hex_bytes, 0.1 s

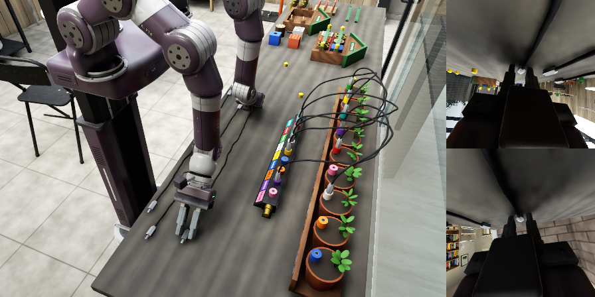R -99 722 448, -25 70 -67, 94 -1 -35, 25. L 119 722 1012, 25 72 65, -93 1 36, 25. Base. Camera 742, 0 69 73, 100 0 0

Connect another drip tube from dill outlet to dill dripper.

800800800800800800FFF8008008007F87FB801FFF800800800
